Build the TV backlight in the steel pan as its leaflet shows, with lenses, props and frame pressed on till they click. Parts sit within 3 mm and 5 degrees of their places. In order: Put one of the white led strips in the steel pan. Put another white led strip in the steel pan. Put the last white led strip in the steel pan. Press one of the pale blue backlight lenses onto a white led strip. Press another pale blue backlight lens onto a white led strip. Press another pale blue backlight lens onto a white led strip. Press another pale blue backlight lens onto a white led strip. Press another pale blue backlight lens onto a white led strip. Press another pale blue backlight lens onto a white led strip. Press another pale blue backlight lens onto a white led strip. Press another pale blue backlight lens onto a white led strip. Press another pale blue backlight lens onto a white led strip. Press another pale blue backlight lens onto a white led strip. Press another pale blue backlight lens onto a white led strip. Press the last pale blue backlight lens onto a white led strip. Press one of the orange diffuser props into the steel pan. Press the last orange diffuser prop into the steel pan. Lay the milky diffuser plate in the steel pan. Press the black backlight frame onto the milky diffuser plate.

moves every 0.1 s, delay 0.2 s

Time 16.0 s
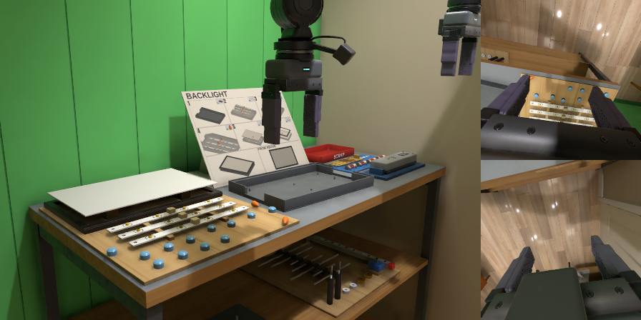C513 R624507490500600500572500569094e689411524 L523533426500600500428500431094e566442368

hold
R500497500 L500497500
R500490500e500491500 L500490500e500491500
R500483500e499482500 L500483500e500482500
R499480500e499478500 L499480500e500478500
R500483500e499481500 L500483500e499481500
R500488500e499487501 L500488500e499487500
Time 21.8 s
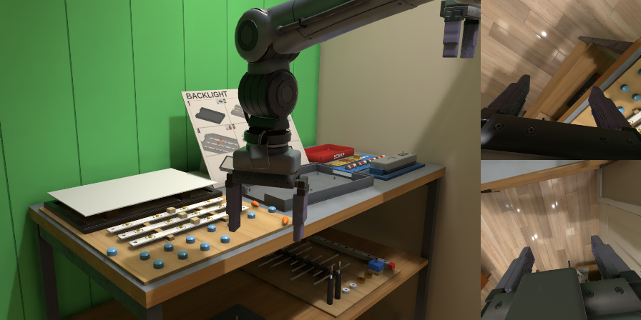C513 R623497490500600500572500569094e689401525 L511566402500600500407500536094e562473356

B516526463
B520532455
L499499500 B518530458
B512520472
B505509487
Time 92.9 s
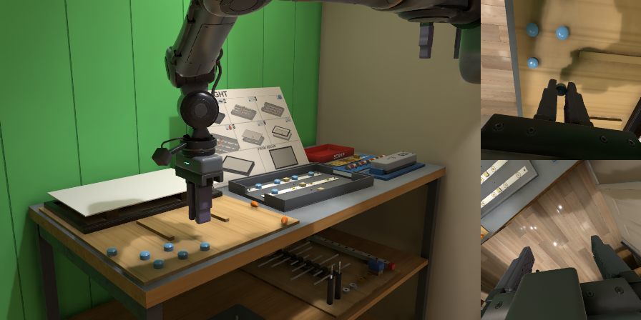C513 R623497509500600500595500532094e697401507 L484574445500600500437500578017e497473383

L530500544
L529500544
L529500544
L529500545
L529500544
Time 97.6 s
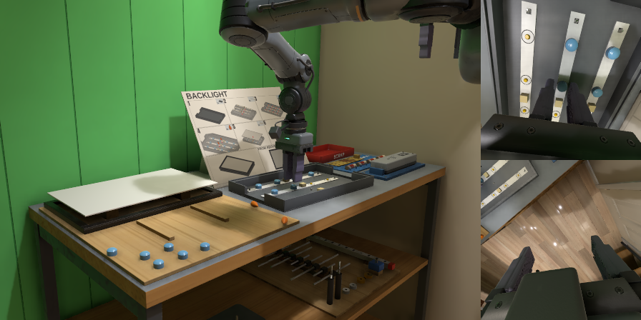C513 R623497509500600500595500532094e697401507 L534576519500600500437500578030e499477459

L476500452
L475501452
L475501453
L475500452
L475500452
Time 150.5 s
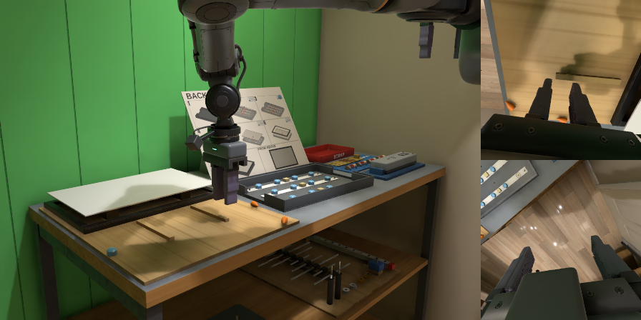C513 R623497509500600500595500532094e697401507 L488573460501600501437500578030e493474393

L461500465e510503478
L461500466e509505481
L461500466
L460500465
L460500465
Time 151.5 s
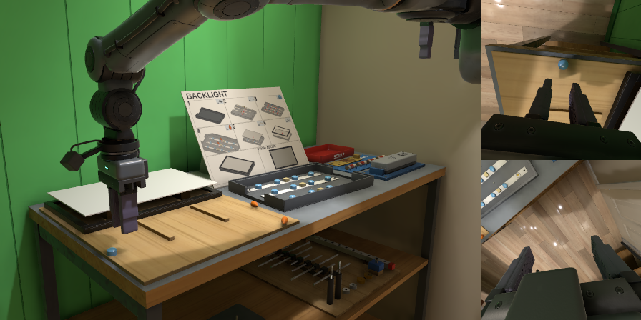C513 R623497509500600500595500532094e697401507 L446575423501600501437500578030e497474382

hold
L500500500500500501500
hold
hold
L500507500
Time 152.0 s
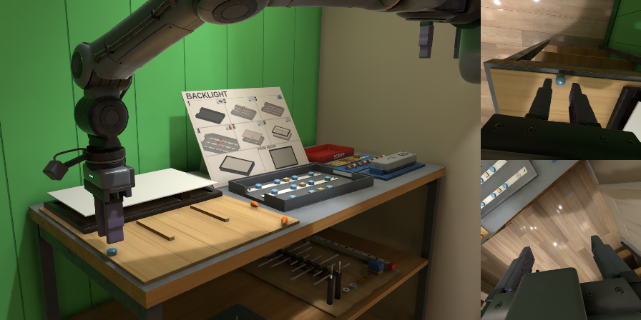C513 R623497509500600500595500532094e697401507 L443577421500600500437500578030e497475383

L500514500
L501517500
L501515500
L500509500
hold
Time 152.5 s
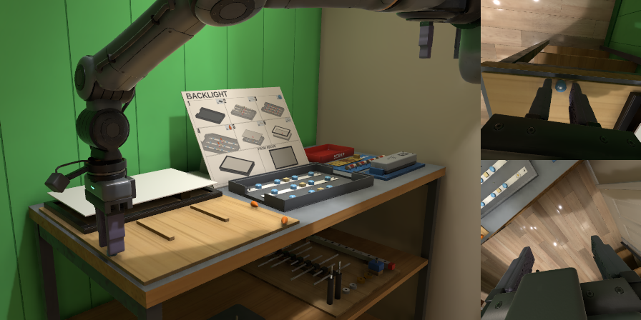C513 R623497509500600500595500532094e697401507 L444583421500600500437500578030e496475386

hold
L500500500500500500470
hold
hold
hold
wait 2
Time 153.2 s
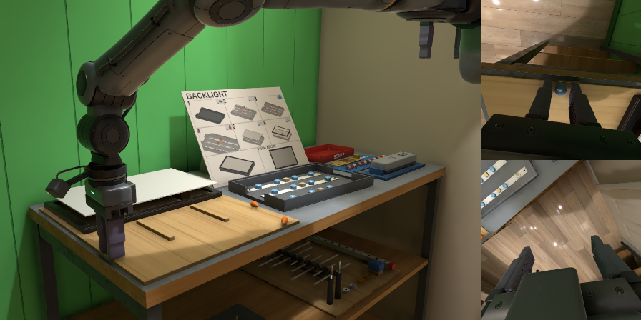C513 R623497509500600500595500532094e697401507 L443584421500600500437500578028e495475386

hold
hold
L500498500
L502488502
L506478506
L519476516
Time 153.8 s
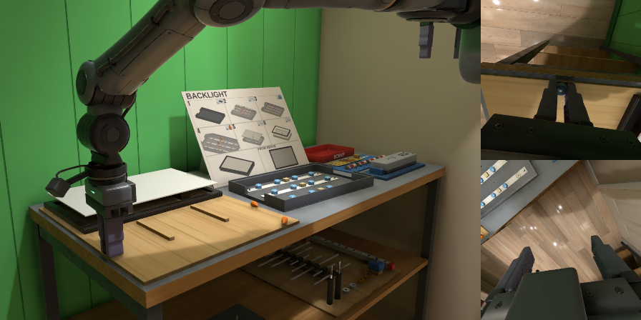C513 R623497509500600500595500532094e697401507 L444582422500600501437499578016e496475385

L532481527
L539489534
L540496536e499503502
L541500536e497503506
L542500537e494501512
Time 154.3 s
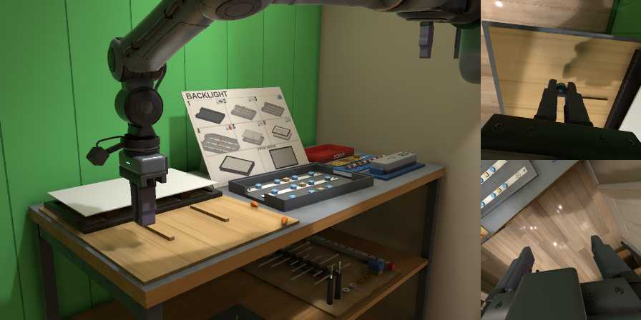C513 R623497509500600500595500532094e697401507 L460573436499600500437500578016e498475380

L542500536e492499516
L541500536e490497521
L541501536e490498525
L541500537
L541500537
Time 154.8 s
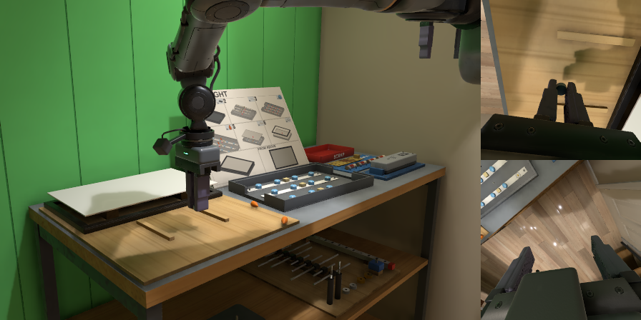C513 R623497509500600500595500532094e697401507 L484574456500600500437500578016e494474390

L541500536
L541500536
L541500536e492496547
L541500536
L540499536
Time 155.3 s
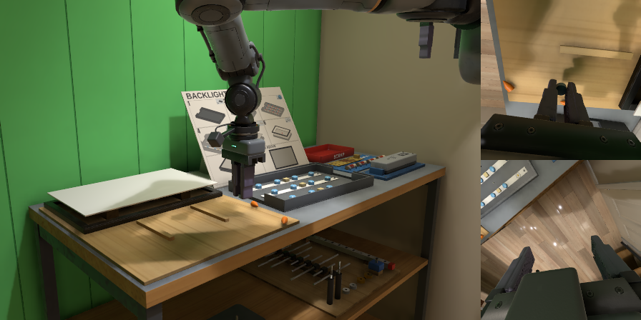C513 R623497509500600500595500532094e697401507 L507574476500600500437500578016e489473412

L541500535
L541500536
L541500536e511499555
L541500536e515499554
L541500536e519499553
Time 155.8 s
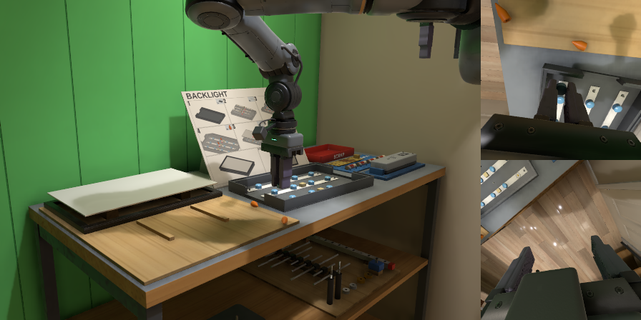C513 R623497509500600500595500532094e697401507 L530574495500600500437500578016e492472442

L541500536
L541499536
L541500536
L541500536
L541500536
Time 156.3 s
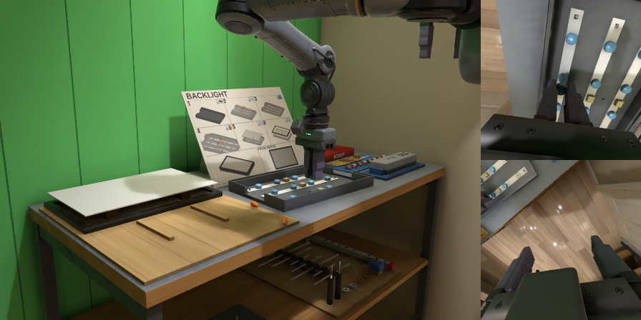C513 R623497509500600500595500532094e697401507 L553574515500600500437500578016e505473469

L540502536e537502538
L539505534
L529510526
L518514515
L507510507
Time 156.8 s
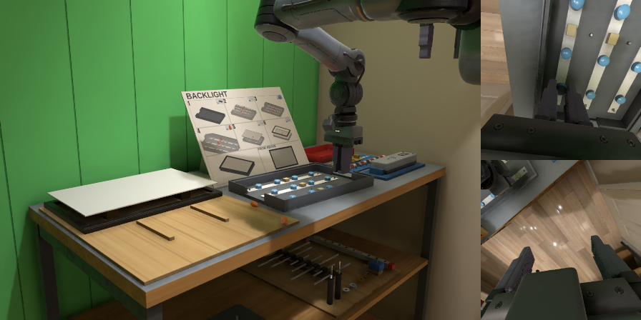C513 R623497509500600500595500532094e697401507 L574576533500600500437500578016e525476488

hold
hold
hold
L500506499
L500511499
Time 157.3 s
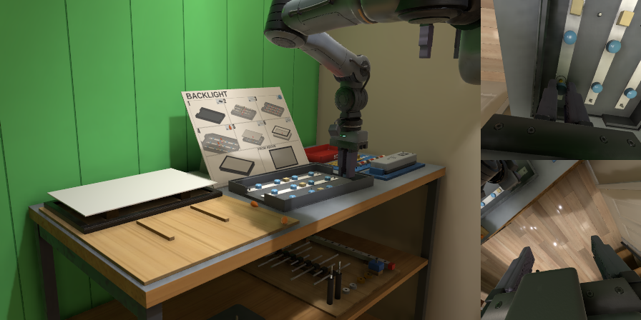C513 R623497509500600500595500532094e697401507 L576578535500600500437500578016e528478490

L500512499
L499510500
L499507500
L500504500
L500502500
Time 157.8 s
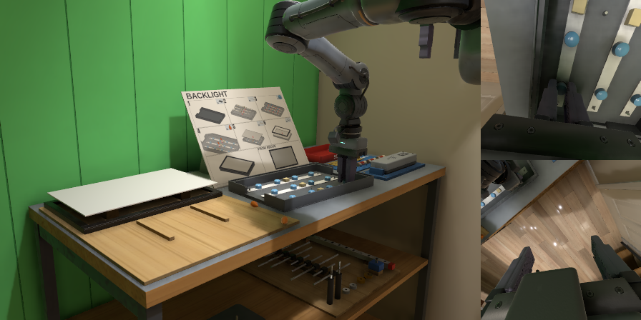C513 R623497509500600500595500532094e697401507 L576584535500600501437500578016e528481490

hold
hold
L500508500
L500514500
L500514500
L500514499500500500500
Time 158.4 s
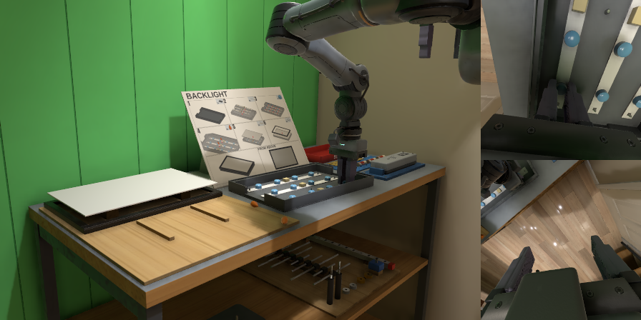C513 R623497509500600500595500532094e697401507 L576585535500600500437500578016e529482490

hold
hold
L499507499
L499501499501500500510
L500500500500500500508
L500500500
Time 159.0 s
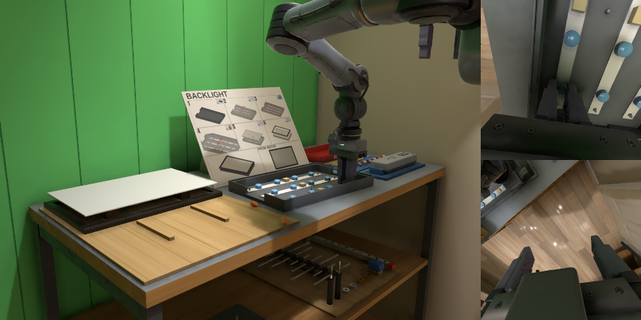C513 R623498509500600500595500532094e697401507 L576585535500600500437500578016e528482490

hold
hold
hold
L500499500
L500492500
L500482500e497487500
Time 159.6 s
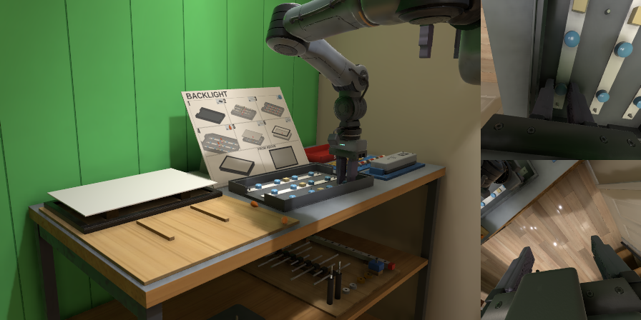C513 R623497509500600500595500532094e697401507 L576585535500600500437500578024e529482490

L499472500e495481499
L500468500e495479498
L500471500
L500479500e498484499
L500489500e500488501
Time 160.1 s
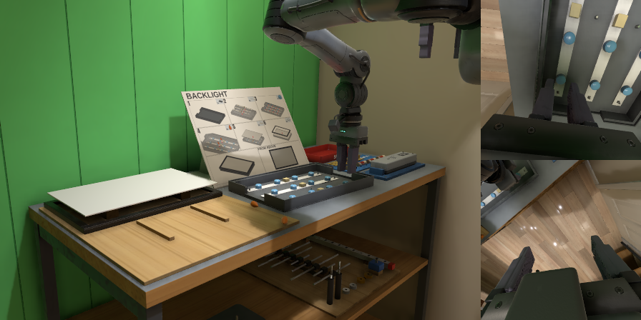C513 R623497509500600500595500532094e697401507 L576572535500600500437500578024e526473489

Le501495501
hold
hold
B500501501
B496509510
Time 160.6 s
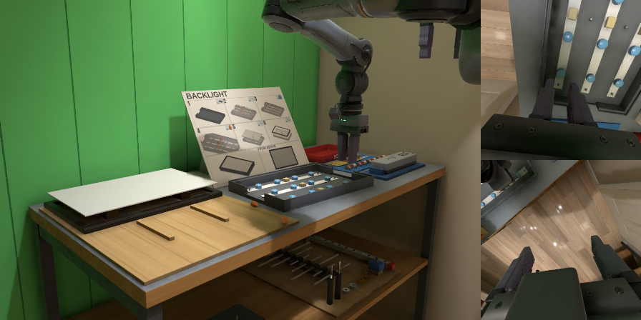C513 R623497509500600500595500532094e697401507 L576568535500600500437500578024e526470489

B490522526
B484535540
B483540544
B485534538
B491521523
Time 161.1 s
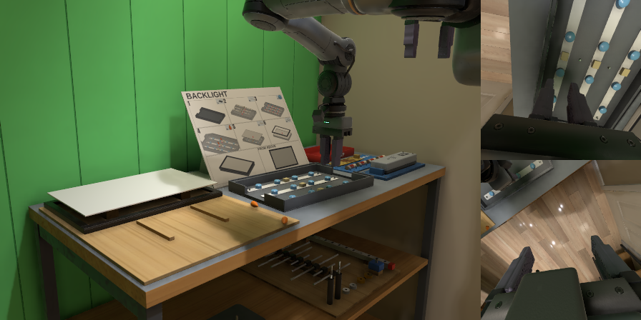C513 R604497497500600500591500541094e678401503 L554568518500600500429500571024e510470468

B496510511
B497514515
B494527530
B490539542
B489541543
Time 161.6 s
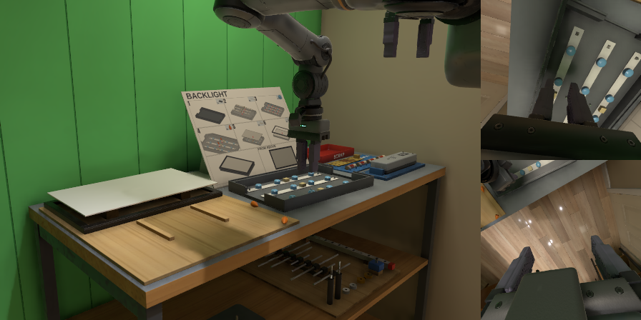C513 R589497487500600500587500549094e662401499 L538568504500600500424500564024e497470449

B491532534
B496516518
B499510511
B499519520
B496534534
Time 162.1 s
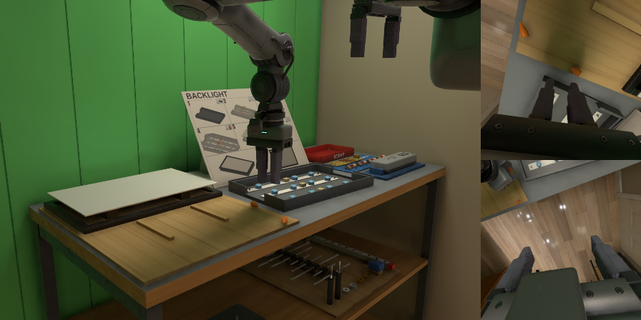C513 R570497473500600500581499558094e641401492 L518568484501600500417500556024e483470425

B495543543
B496541541
B497529529
B499512512
hold
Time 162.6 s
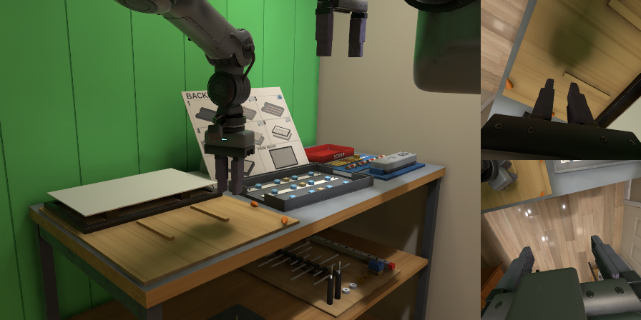C513 R546497453500600500572500569094e614401483 L492568457500600500410500544024e467470395

hold
hold
hold
hold
hold
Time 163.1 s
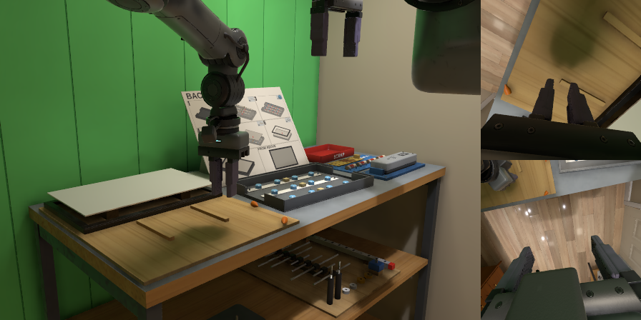C513 R546497453500600500572500569094e614401483 L492568457500600500410500544024e467470395

hold
R503506507500503500500 L503501507500502500500
R506512514500507500500 L507502514500505500503
R507513517500512500500 L507503515500510500500
R506512516500516500500 L504502510500515500500
R506513515500518500500 L503501507500518500500
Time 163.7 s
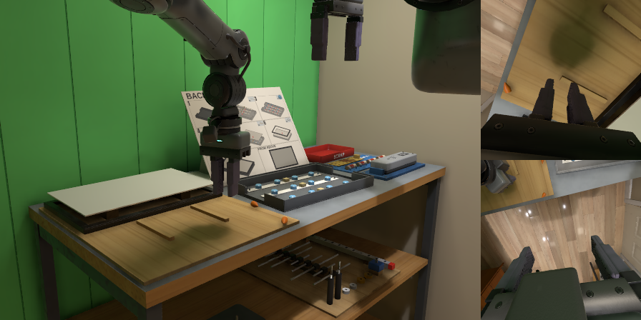C513 R548501457500600500577500563094e615404487 L494568461500600500413500549024e469471399

R506513516500519500460 L503501508500519500503
R506513516500519500460 L504501508500518500500
R506513516500519500460 L504501508500518500500
R507513516501519500460e505506508 L503502508501518500500
R506513515501518500460e505505507 L503501508501518500500
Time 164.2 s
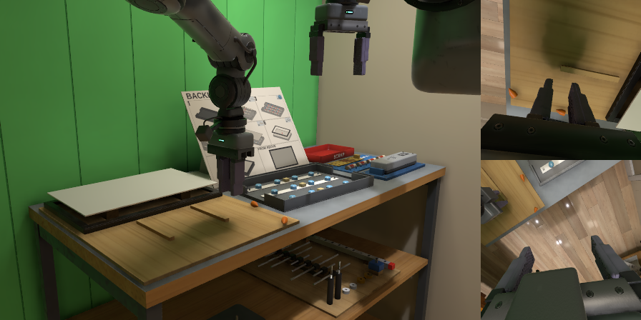C513 R551508466500600500595500533082e617409493 L496569465500600500434501575027e473469404

R506513515500518500466 L503501507500518500500
R506513516500519500500 L503501508500518500500e508495509
R506513516500519500500 L504501508500518500500e508495509
R507513515500518500500 L504501508500517500500e508494509
R507513516500519500500 L504502507500517500500e507495508
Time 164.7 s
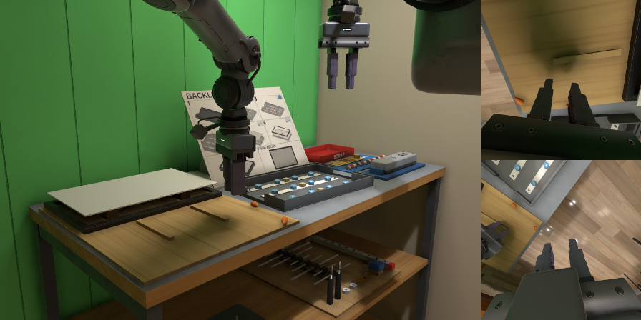C513 R555515475500600500600500497027e620413498 L498570470500600500464500593027e477467408

R506513516500519500500e506516514 L503501508500518500500
R506513515500518500500e507521517 L503501508500518500500
R506513516501518500500 L504501508501518500500
R506513516501519500500e507516512 L504502507500518500500
R506513515500519500500e509521514 L503502507500518501500
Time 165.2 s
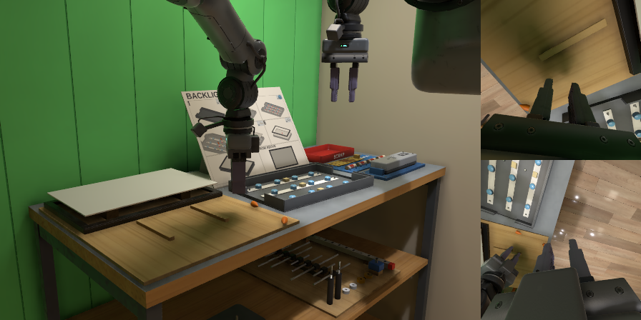C513 R559523483500600500592499462027e623422506 L500571474500600500498500600027e481465412

R507513516500519500500e510520513 L503501508500518500500
R507513516500518500500 L503501508500518500500
R506513516500518500500 L503501508500518500500
R506513516501518500500 L504501508500517500500
R507515518501511500500 L504501508501517500500
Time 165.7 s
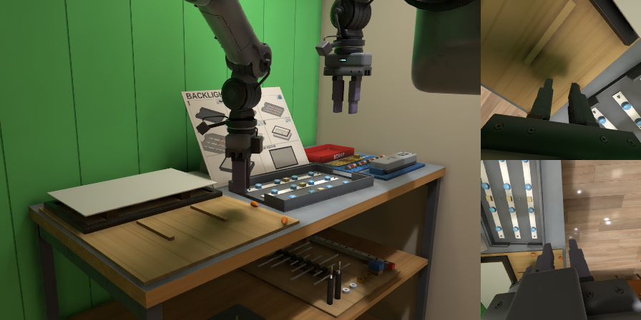C513 R562530492500600500573500431027e628431511 L502572478500600500533500595027e486464417

R507515519e511520509 L503502507500518500500
R505510512e509517508 L503502508500518500500
R502503504500500500500 L504502508500518500500
L504502507500518500500
L503502507500518500500e505505504
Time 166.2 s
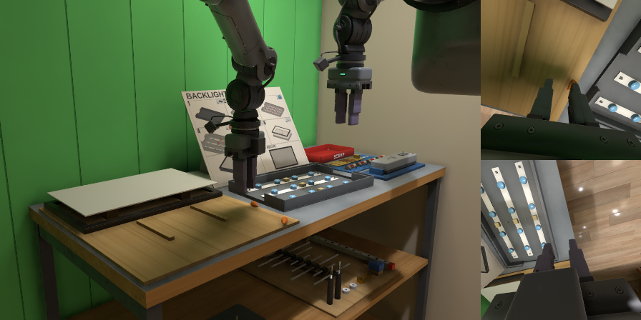C513 R566536500500600500563500422027e632438515 L504572482500600500563500578027e491463421

L503502508500518500500e504509504
L503503508500516500500e504511504
R500500500 L505508510501511500500
L505512510500506500500
L504508506
